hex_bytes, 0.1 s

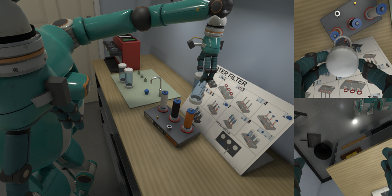R -132 221 163, 0 100 0, 4 0 100, 126, tips 0 -75 146, 12 74 147, -12 74 147. L 227 277 586, -1 100 0, -5 0 100, 43, tips 0 30 145, 12 -31 146, -12 -29 146. Base. Camera 571, 3 56 83, 100 -5 0

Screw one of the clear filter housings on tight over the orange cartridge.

8008008008008008000008008008008008008008008008007FC7AF8417FF8077B3C56800800800800800800800800800800800800
